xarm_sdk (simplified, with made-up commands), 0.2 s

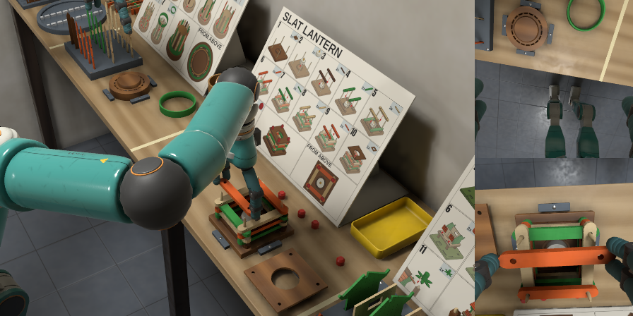R 464 -373 111, 0 0 -100, 12 99 0, 101, tips 0 -61 146, 12 57 147, -12 58 147. L 509 129 263, 0 0 -100, 0 -100 0, 126, tips 0 75 145, 12 -74 147, -12 -74 147. Base. Camera -110 -1078 953, 49 60 -64, 77 -63 0
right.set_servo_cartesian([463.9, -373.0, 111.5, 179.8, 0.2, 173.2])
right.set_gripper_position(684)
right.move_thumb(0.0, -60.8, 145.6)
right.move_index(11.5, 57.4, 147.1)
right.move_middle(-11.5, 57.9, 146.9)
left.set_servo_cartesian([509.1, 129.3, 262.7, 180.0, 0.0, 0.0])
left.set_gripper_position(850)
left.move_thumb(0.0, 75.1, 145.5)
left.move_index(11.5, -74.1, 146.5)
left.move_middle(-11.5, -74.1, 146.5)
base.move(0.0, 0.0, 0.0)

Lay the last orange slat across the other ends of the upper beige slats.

right.set_servo_cartesian([455.9, -372.2, 104.9, 179.8, 0.2, 172.7])
right.set_gripper_position(580)
right.move_thumb(0.0, -52.1, 146.7)
right.move_index(11.5, 50.9, 148.0)
right.move_middle(-11.5, 50.9, 147.9)
left.set_servo_cartesian([509.0, 129.5, 262.6, 180.0, 0.0, 0.0])
